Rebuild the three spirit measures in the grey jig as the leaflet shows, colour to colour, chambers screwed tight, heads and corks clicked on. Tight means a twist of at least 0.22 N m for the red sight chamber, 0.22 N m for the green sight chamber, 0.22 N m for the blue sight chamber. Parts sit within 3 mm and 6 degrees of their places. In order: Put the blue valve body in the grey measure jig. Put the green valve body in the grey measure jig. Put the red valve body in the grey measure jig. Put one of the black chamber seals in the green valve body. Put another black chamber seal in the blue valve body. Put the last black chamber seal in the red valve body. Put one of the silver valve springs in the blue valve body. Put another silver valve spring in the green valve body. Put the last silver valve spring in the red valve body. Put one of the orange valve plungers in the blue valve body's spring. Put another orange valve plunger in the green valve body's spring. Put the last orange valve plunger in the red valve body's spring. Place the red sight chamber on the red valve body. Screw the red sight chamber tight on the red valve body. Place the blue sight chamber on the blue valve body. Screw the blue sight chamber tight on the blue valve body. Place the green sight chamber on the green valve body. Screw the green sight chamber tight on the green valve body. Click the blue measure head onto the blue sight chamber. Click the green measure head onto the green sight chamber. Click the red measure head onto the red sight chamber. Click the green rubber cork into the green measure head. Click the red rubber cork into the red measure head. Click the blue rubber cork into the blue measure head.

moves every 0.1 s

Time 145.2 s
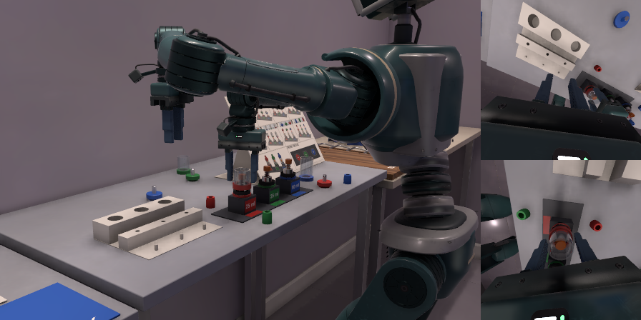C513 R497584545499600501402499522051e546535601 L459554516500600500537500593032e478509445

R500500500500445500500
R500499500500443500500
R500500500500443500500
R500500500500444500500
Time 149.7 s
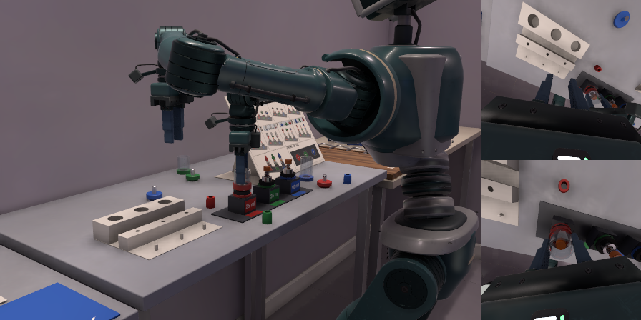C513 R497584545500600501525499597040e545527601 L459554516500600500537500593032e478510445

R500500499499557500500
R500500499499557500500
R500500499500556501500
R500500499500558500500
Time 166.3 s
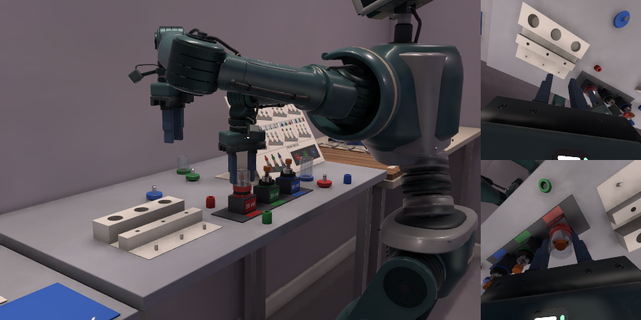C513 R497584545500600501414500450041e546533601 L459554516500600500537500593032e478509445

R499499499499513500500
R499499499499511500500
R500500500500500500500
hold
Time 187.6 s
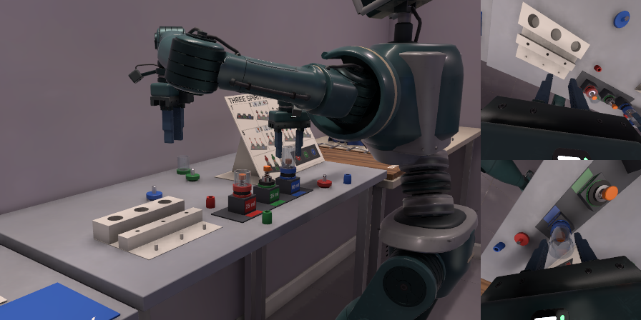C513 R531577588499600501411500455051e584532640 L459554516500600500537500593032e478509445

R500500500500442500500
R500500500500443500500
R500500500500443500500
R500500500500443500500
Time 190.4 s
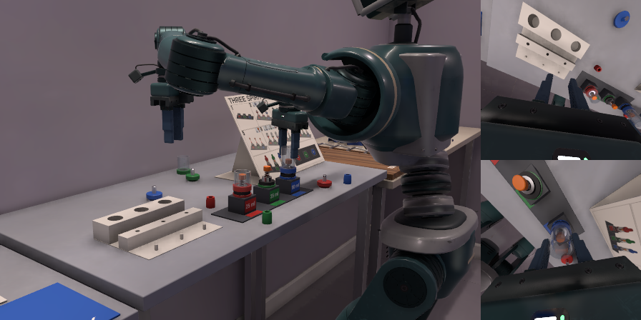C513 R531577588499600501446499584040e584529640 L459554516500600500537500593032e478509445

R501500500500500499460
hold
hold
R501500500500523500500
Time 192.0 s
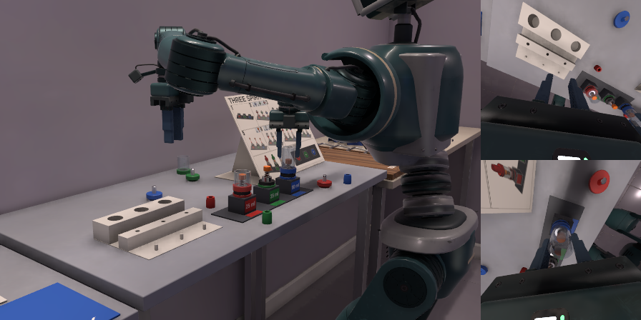C513 R531577588499600501598501478040e584531640 L459554516500600500537500593032e478509445

R500500500500556500500e501498501
R500500500500557500500
R500500500500558500500
R500500500500557500500
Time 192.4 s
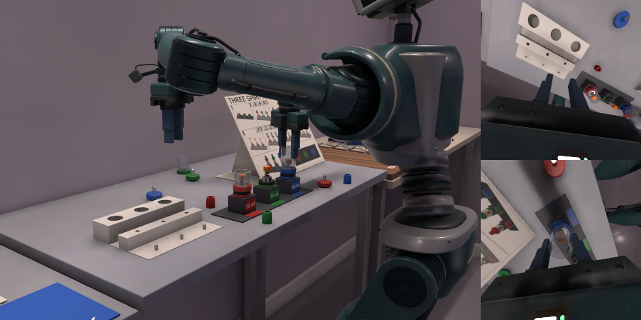C513 R531577588500600501551501414040e584531640 L459554516500600500537500593032e478509445

R500500500500557500500
R500500500500556500500
R500500500500557500500
R500500500500557500500
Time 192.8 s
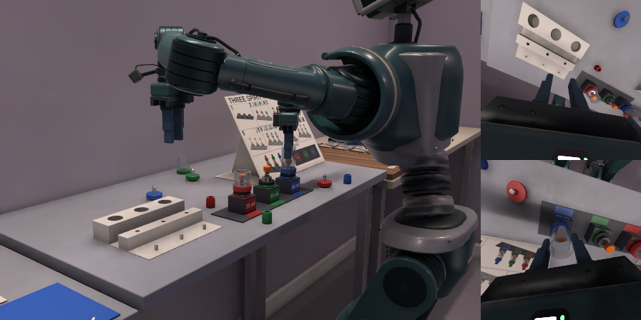C513 R531578588500600501473501404040e584532640 L459554516500600500537500593032e478509445

R500500500500557500500
R500500500500556500500
R500500500500557500500
R500500500500557500500e500499500
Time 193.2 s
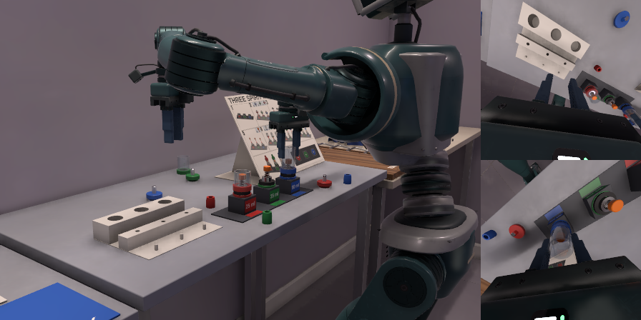C513 R531578588500600500411500454040e584533640 L459554516500600500537500593032e478509445

R500500500500558500500
R500500500500558500500
R500500500500554500515
R500499500500534500511
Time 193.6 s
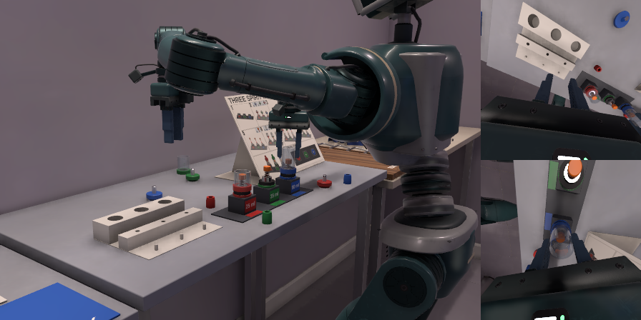C513 R531578588499600501405499532044e584533640 L459554516500600500537500593032e478509445

hold
R500500500500502500500
R500501500500496500500
R501501500500477500500
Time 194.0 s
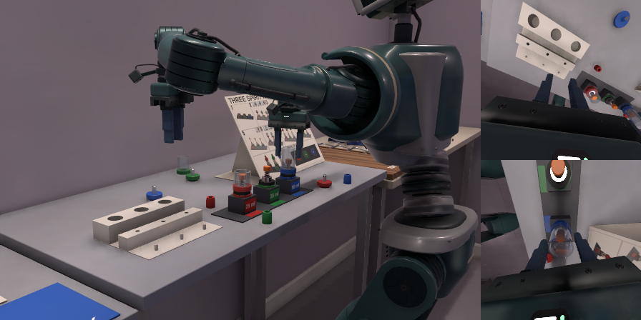C513 R531578588499600501409499542051e584534640 L459554516500600500537500593032e478509445

R501500500500457499500
R500500500500446500500
R499500500500443500500
R500500500500443500500
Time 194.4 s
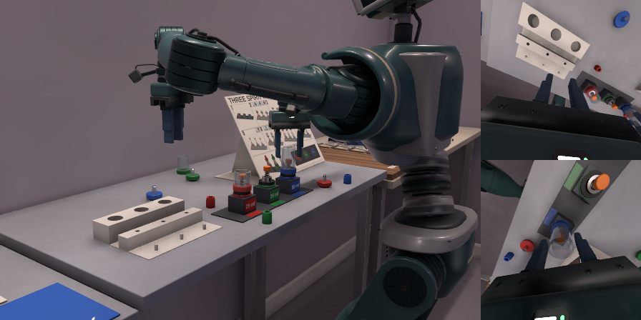C513 R531578588500600500401500484051e584533640 L459554516500600500537500593032e478509445

R500499500500443500500
R500500500500444500500e499494500
R500500500500443500500
R500500500500444500500
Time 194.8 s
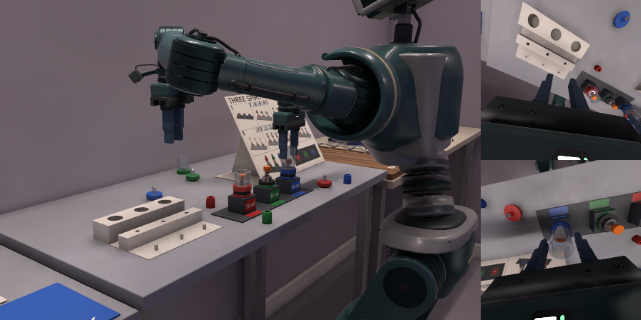C513 R531578588500600501454501411051e584531640 L459554516500600500537500593032e478509445

R500500500500443500500
R500500500500444500500
R500500500500444500500
R500500500499443500500
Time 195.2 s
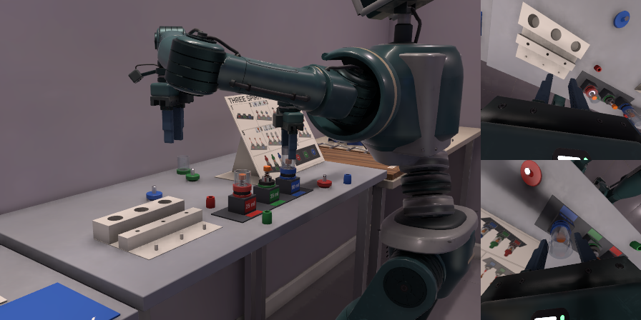C513 R531578588500600501532501405051e584531640 L459554516500600500537500593032e478509445

R500500500499443500500
R500500500500444500500
R500500500500443500500
R500500500500443500500e502495502
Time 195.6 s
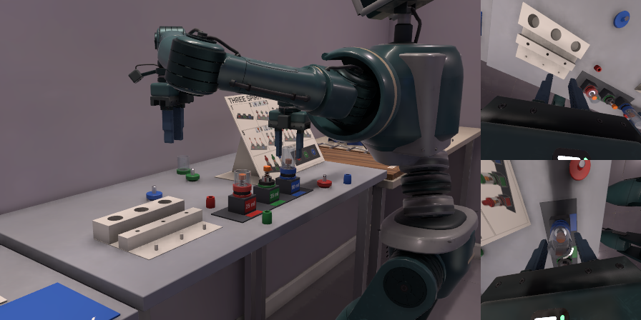C513 R531578588500600501591501459051e584531640 L459554516500600500537500593032e478509445

R500500500500443500500
R500500500500444500500
R500500500500443500500
R500500500499444500500
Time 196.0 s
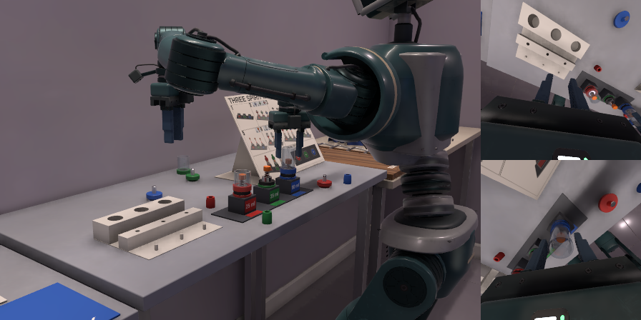C513 R531578588499600501592500539051e584530640 L459554516500600500537500593032e478509445

R500500500500443500500
R500500500500443500500
R500500500500443500500
R500500500500444500500
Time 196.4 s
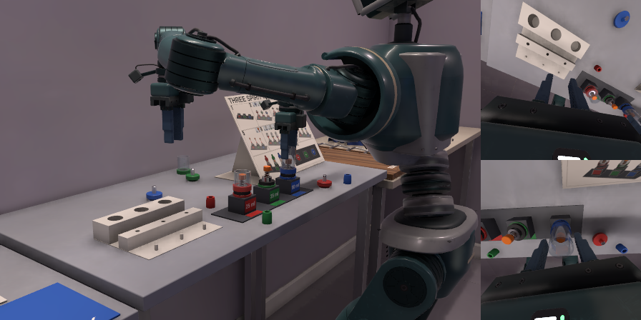C513 R531578588499600501535500594051e584530640 L459554516500600500537500593032e478509445

R500500500500443500500
R500500500500443500500
R500500500500447500500
R500500500500466500500
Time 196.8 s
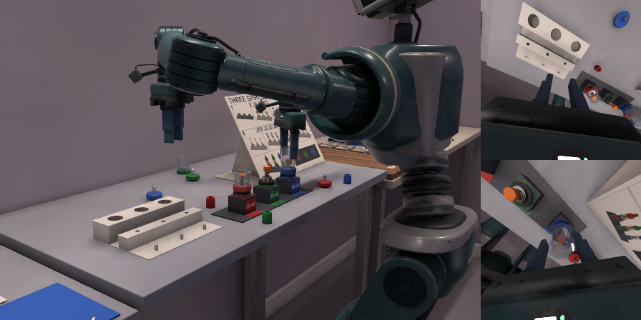C513 R531578588499600500457499590051e584530640 L459554516500600500537500593032e478509445

hold
hold
R500500500501500500460
R500500500501500500460
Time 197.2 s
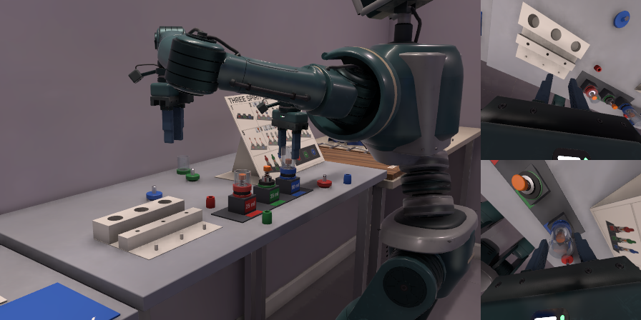C513 R531578588499600501447499584046e584529640 L459554516500600500537500593032e478509445

R500500500500500500460
R500500500500500500490
R500500500500500500490
R500500500500500500490
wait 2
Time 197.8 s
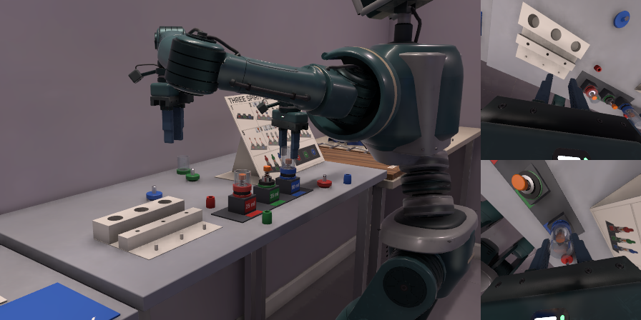C513 R531578588499600501446499584041e584529640 L459554516500600500537500593032e478509445

hold
hold
R500500500500523500500e501497501
R500500500500545500500
R500500500500555500500
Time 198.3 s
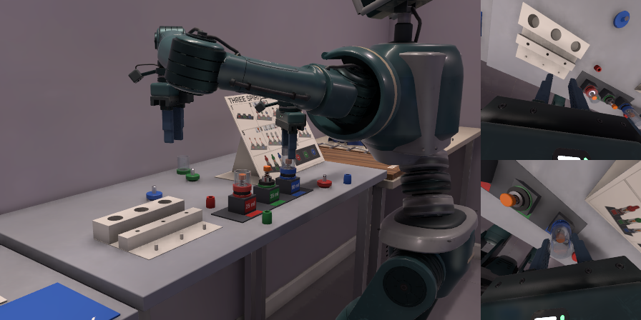C513 R531578588499600501484499599041e584529640 L459554516500600500537500593032e478509445

R500500500500555500500
R500500500500555500500
R500500500500556500500
R500500500500556500500
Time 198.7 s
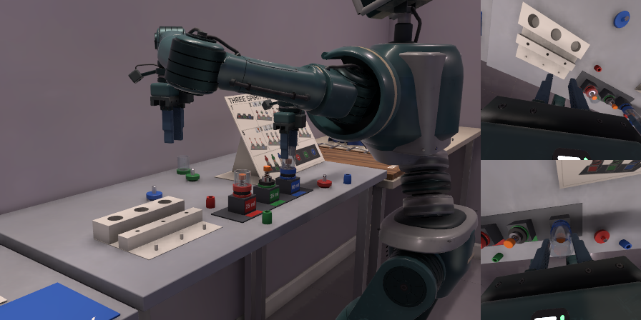C513 R531578588499600501551500586041e584530640 L459554516500600500537500593032e478509445

R500500500500556500500
R500500500500556500500
R500500500500555500500e501498501
R500500500500556500500
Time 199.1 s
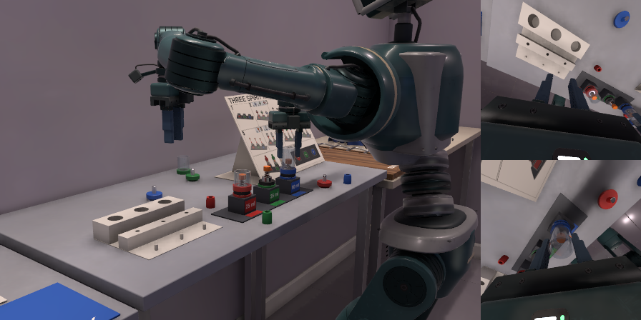C513 R531578588499600501599501513041e584530640 L459554516500600500537500593032e478509445

R500500500500556500500
R500500500500555500500
R501500500500556500500
R501500500500556500500
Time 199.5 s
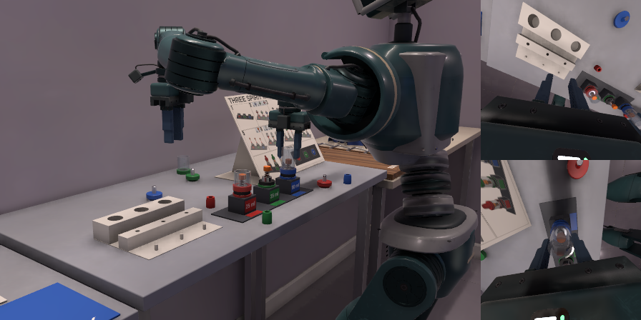C513 R531578588499600501578501438041e584531640 L459554516500600500537500593032e478509445

R500500500500556500500
R500500500500555499500
R500500500500556499500
R501500500500556500500e500499500
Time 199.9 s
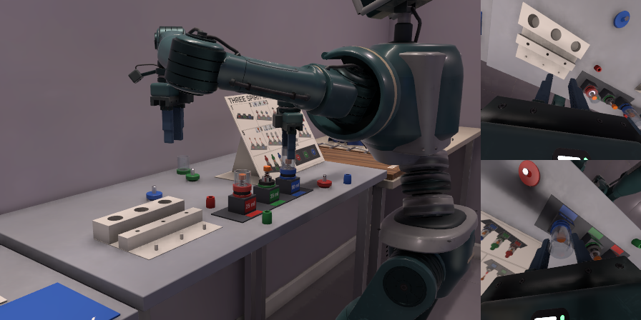C513 R531578588500600501510501400041e584532640 L459554516500600500537500593032e478509445

R501500500500556500500
R501500500500556500500
R500500500500551499500
R500500500500533499500
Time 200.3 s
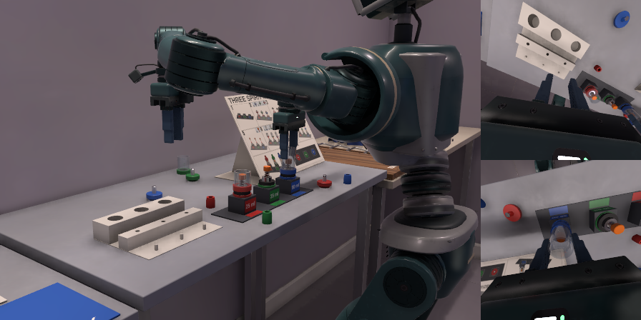C513 R531578588500600501439500421041e584532640 L459554516500600500537500593032e478509445

R500499499500513500500
hold
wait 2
R500500500
R500500500499503500500
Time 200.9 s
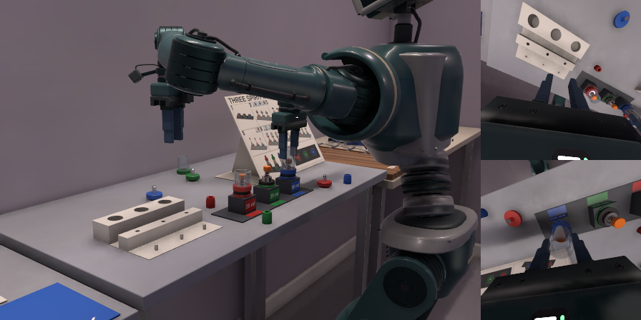C513 R531578588499600501435501424041e584532640 L459554516500600500537500593032e478509445

R500500500499508500500
R500500500500512500500
R500499499500514500500
R500499500500514500500
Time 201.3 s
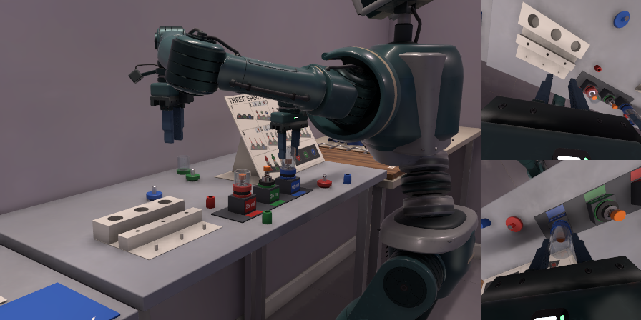C513 R531578588499600501425500434041e584533640 L459554516500600500537500593032e478509445

R500499500500514500500
R500500500500514500500
R500500500500514500500
R500500500500514500500
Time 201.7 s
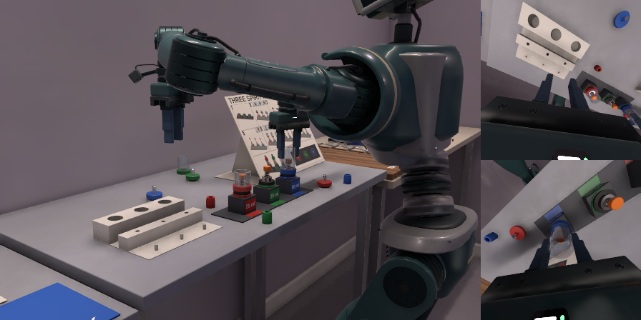C513 R531578588499600501413500450041e584533640 L459554516500600500537500593032e478509445

R500500500500514500500
R500500500500514500500
R500500500500513500500
R500500500500514500500
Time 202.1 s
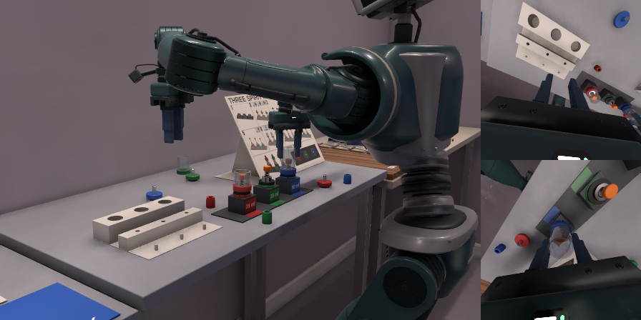C513 R531578588500600501405500469041e584533640 L459554516500600500537500593032e478509445

R500499500500514500500
R500499500500514500500
R500499500500514500500
R500499500500514500500
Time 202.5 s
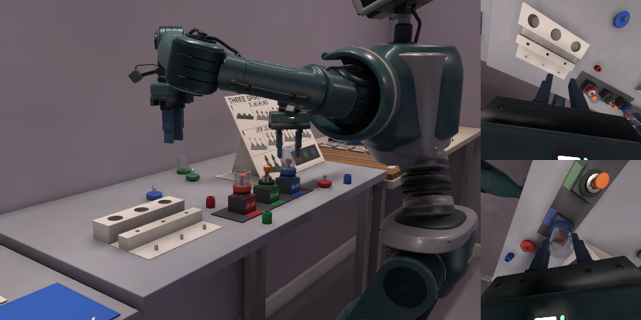C513 R531578588500600501401500488041e584534640 L459554516500600500537500593032e478509445

R500499500500515500500
R500500500500497500500
R500500500500491500500
hold
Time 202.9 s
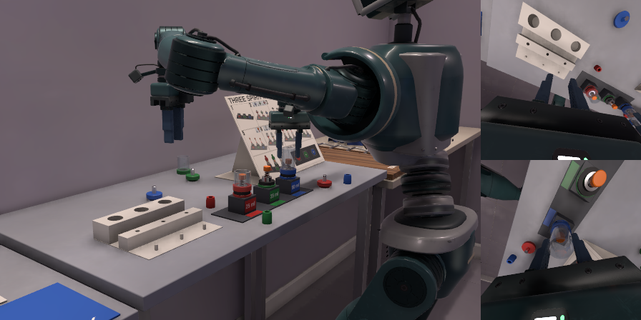C513 R531578588500600501401500489041e584534640 L459554516500600500537500593032e478509445

hold
hold
R500500500500500500514
R500500500500500500513
hold
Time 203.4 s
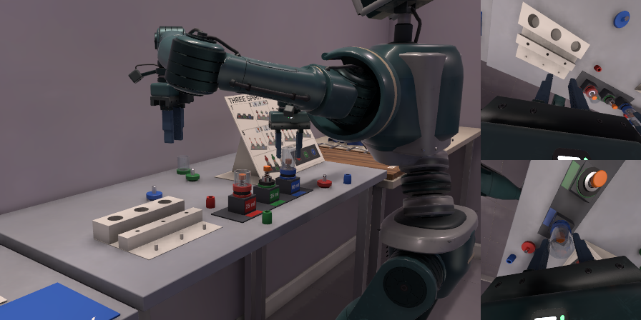C513 R531578588500600501401500489050e584534640 L459554516500600500537500593032e478509445

hold
hold
hold
R500493500
R500486500
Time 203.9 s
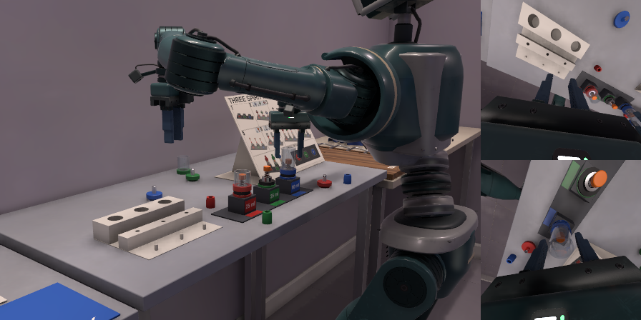C513 R531577588500600501401500489054e584533640 L459554516500600500537500593032e478509445

R500479500
R501476502e499480501
R506475513500505500500e512473507
R511475526500510500500
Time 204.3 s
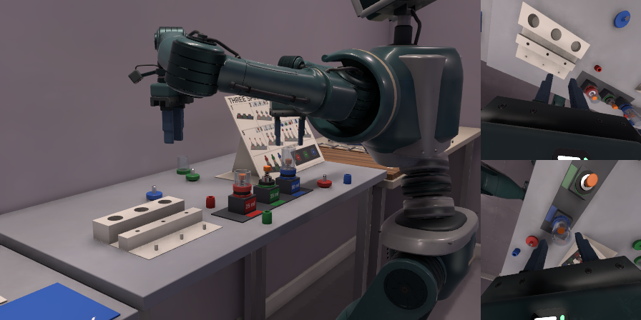C513 R532568590500600501400500491054e585526641 L459554516500600500537500593032e478510445

R515480534500514500500
R517487538500516500500
R518490540500517500500
R518490541500517500500
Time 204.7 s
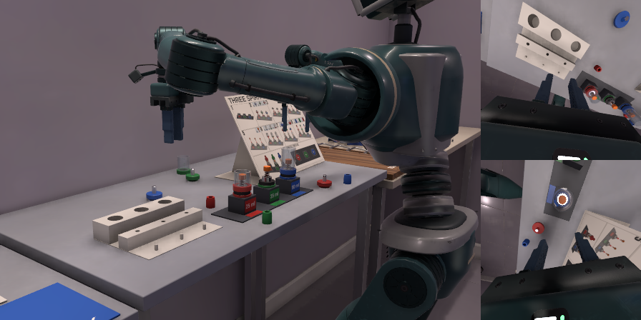C513 R538561603499600501401499510054e600522646 L459554516500600500537500593032e478509445

R518491540500517499500
R517492540500517499500
R517493540500517500500
R517493540500517500500
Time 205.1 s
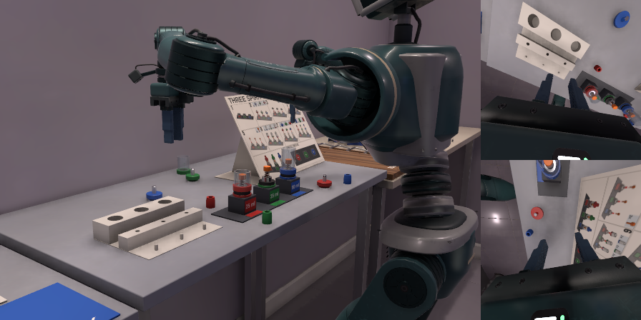C513 R547557622499600500407499538054e615522647 L459554516500600500537500593032e478509445

R517493539501516500500
R516493538501515500500
R514494533500512500500
R512495527500509499500
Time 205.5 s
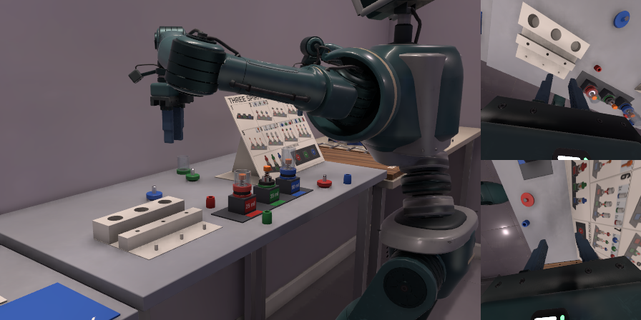C513 R553554638499600500418499557054e625522647 L459554516500600500537500593032e478509445

R509496520
R506497515
R504498509
R502499505
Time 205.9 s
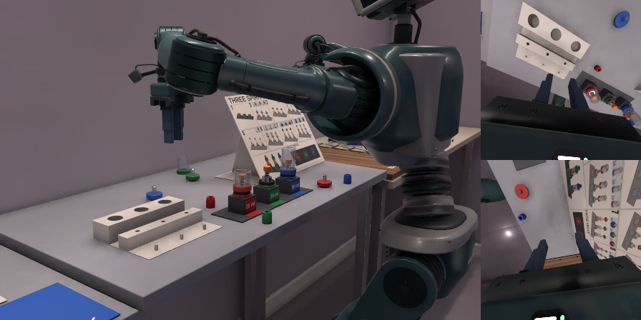C513 R557553644500600500420500560054e627522646 L459554516500600500537500593032e478509445

hold
hold
hold
B503498500
B512491500
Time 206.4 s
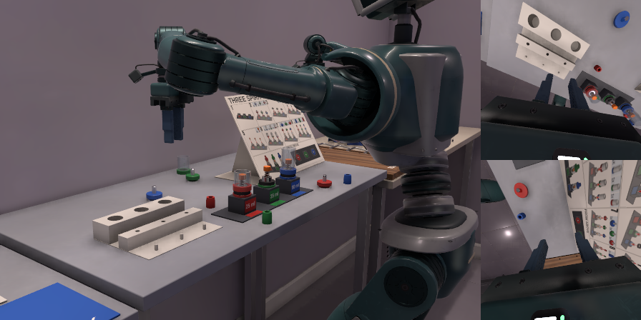C513 R557553645500600501420500560054e627522647 L459554516500600500537500593032e478509445

B523483500
B533476500
B537472500
B536473500
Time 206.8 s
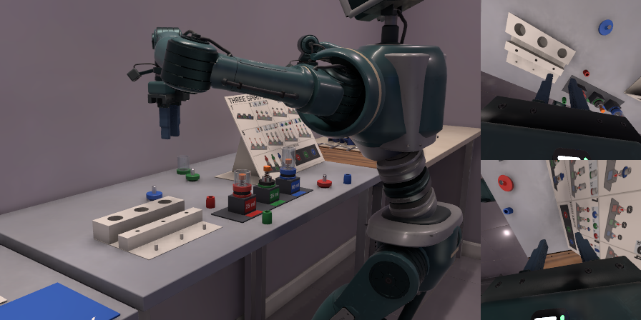C513 R552553660500600501420500560054e623522661 L455554531500600500537500593032e474509459

B528479500
B517488500
hold
hold
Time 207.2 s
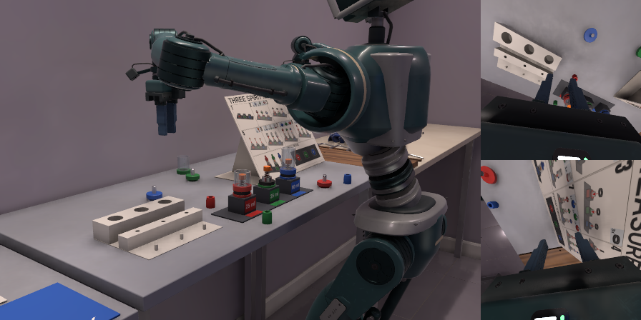C513 R549553670500600500420500560054e620522671 L452554541500600499537501593032e471509469

hold
hold
hold
hold
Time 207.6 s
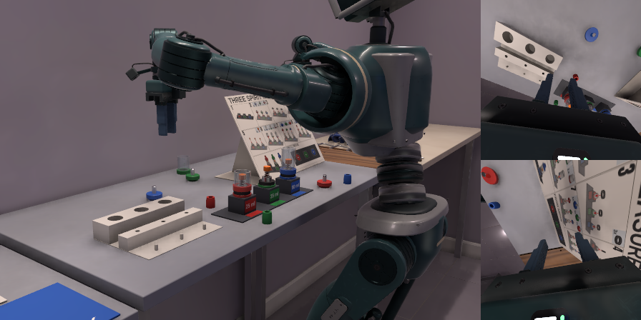C513 R550553669500600500420500560054e621522670 L452554540500600500537500593032e471509469

hold
L500503511500501500526
L499506523500502501500
L499510537501504503500
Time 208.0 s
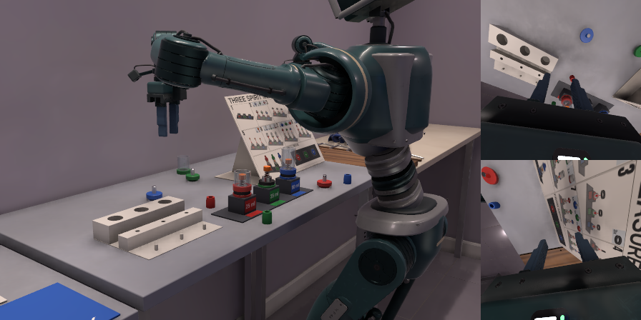C513 R550553669500600501420500560054e621522670 L452556546499600500539501592046e470509473

L498512546503506505500
L498514553503508506500
L498514556503509506500
L498515558504510506500e493497546
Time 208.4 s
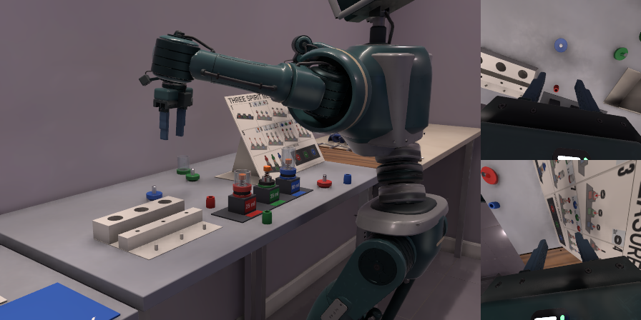C513 R550553669500600501420500560054e620522670 L451561569491600504550501587058e465508489

L498515558505509506500
L498515557505509506500
L498515558505510506500
L497514558505510506500
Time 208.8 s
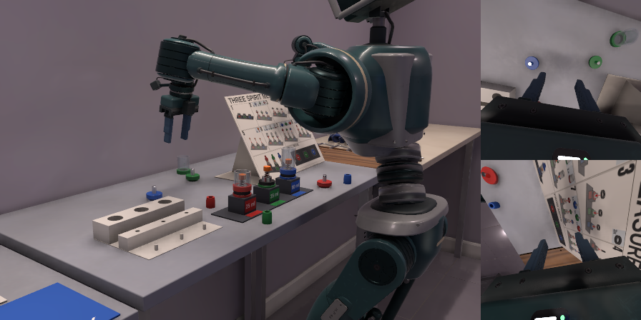C513 R550553669500600501420500560054e620522670 L450567590485598511560500580058e464509509

L497514558505509506500
L498515559505509506500
L498515559505510506500
L498514557506510505500
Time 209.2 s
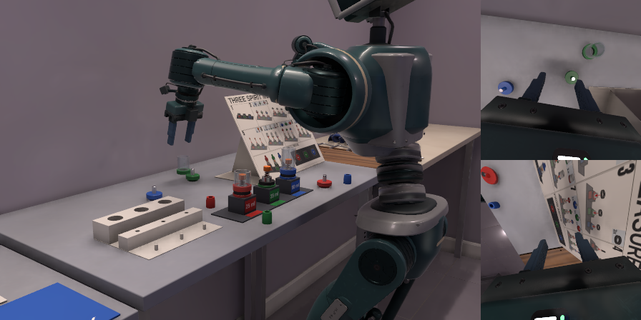C513 R550553669500600501420500560054e620522670 L449574617479596520571501570058e467514529

L498515556506509505500
L498515553505508504500
L498515546504507504500
L498515537503504503500
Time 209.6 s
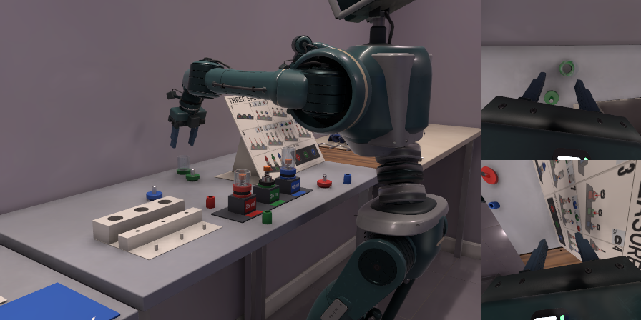C513 R550553669500600501420500560054e620522670 L449581637477593528578501562058e476521547

L498514527502502502500
L499512517
L499509509
L499506504
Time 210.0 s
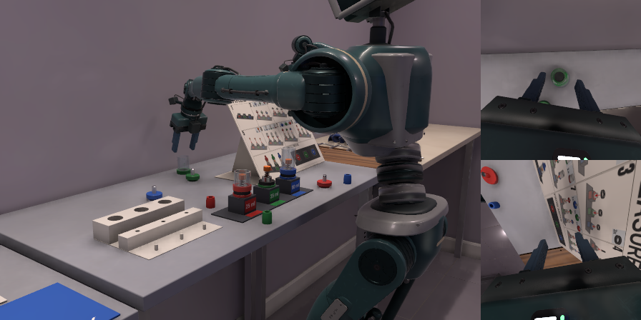C513 R550553669500600501420500560054e620522670 L449585643477593529579501561058e483526556

hold
L499501500
hold
hold
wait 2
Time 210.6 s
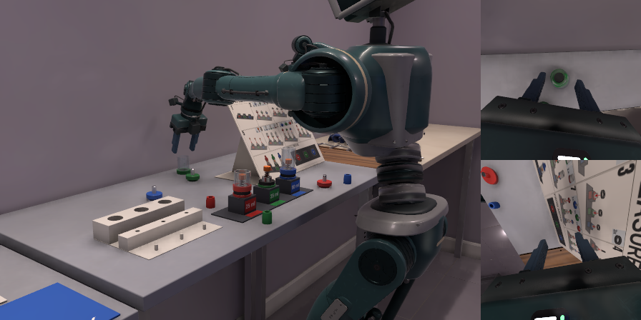C513 R550553669500600500420500560054e620522670 L449586644476593529579501561058e484526556

L500508500
L500516500
L500522500
L500521500
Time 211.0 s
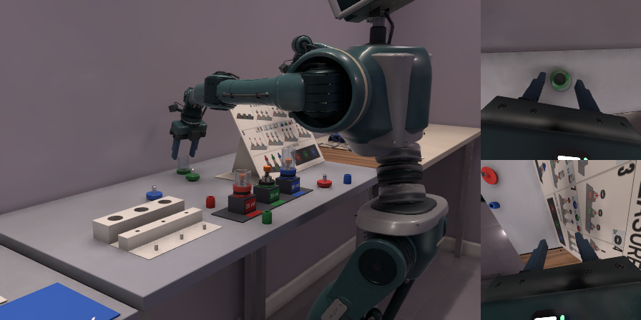C513 R550553669500600500420500560054e620522670 L448592644476593529579501561058e484529557

L500517500
L500512500
L500506501
hold
